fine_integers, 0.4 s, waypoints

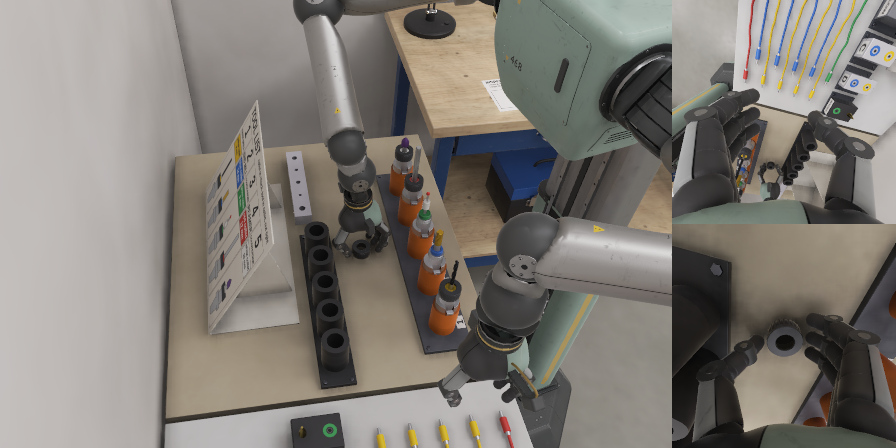R 386 -115 885, -8 -1 -100, -99 -11 8, 48, tips 0 -33 145, 23 33 147, 0 33 147, -23 32 147. L 417 385 1135, -1 0 -100, 100 0 -1, 56, tips 0 38 145, 23 -36 146, 0 -36 147, -23 -36 146. Base. Camera 760 699 1951, -24 -62 -74, -94 35 1
38639,-11533,88450,22970,-20544,-820,4822,0,-3277,14490,2303,3315,14650,0,3315,14653,-2303,3242,14680,41692,38476,113549,-22155,-22253,92,5583,0,3765,14523,2303,-3558,14611,0,-3588,14663,-2303,-3625,14625,0,0,0

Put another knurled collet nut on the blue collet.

38599,-11541,88133,23013,-20581,-878,2170,0,-2305,14453,2303,2195,14605,0,2297,14613,-2303,2208,14633,41669,38463,113547,-22156,-22249,93,5572,0,3753,14530,2303,-3613,14608,0,-3626,14665,-2303,-3670,14649,-2,1,4
